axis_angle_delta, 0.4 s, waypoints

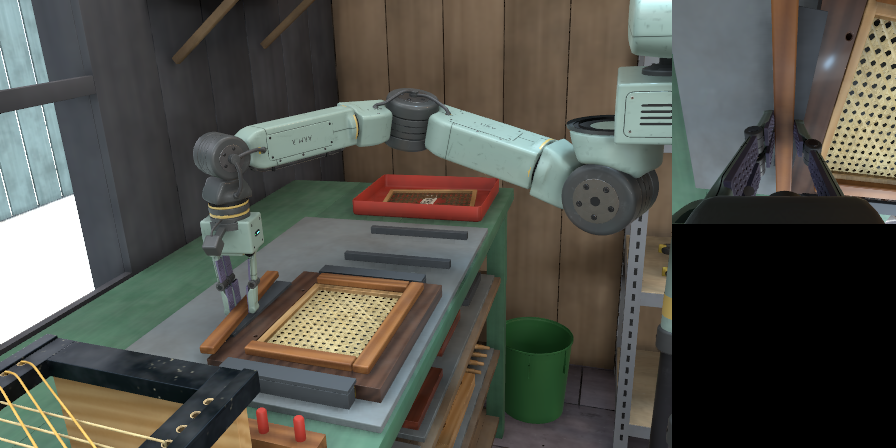R 774 203 61, 0 0 -100, -99 -14 0, 24. Base. Camera 234 996 505, 39 -86 -32, -92 -39 -8

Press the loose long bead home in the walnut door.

position: 0.0 0.0 0.4; gripper: 0.0
base: 0.0 0.0 0.0
